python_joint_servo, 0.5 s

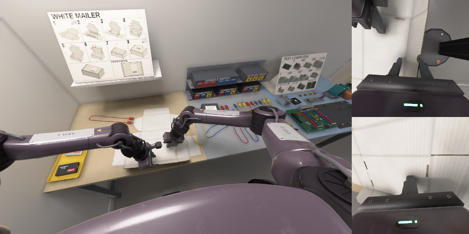R joints 60 35 -89 93 -56 -14 141, 439 -41 16, 3 35 -94, -4 -94 -35, 0. L joints 80 37 -112 115 -53 -13 69, 349 52 56, -2 -26 -96, -100 4 1, 46. Torso joints 834. Base. Camera 127 -17 688, 61 -14 -78, -22 -98 0
right.servo_j([1.050, 0.612, -1.555, 1.625, -0.976, -0.237, 2.457])
right.gripper.move(0.000)
left.servo_j([1.403, 0.645, -1.947, 1.999, -0.923, -0.220, 1.205])
left.gripper.move(0.046)
torso.move(0.834)
base.move(0.000, 0.000, 0.000)

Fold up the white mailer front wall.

right.servo_j([1.041, 0.604, -1.564, 1.610, -0.976, -0.230, 2.448])
right.gripper.move(0.003)
left.servo_j([1.406, 0.639, -1.946, 1.994, -0.928, -0.226, 1.206])
left.gripper.move(0.043)
